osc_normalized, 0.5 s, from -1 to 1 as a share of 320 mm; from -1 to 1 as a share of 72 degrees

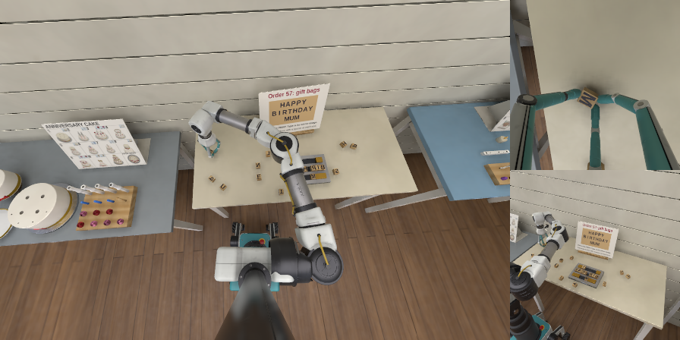R 564 245 22, 3 6 -100, -46 -89 -7, 23, tips 0 -34 200, 9 5 201, -8 5 200. Base. Camera 116 -1 921, 36 1 -93, 1 -100 0

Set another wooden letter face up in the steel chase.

[-0.049, -0.192, 0.112, -0.013, -0.017, 0.207, 0.90, 0.000, 0.000, 0.000, 0.000, 0.000, 0.000, 0.000, 0.000, 0.000, 0.000, 0.000, 0.000]
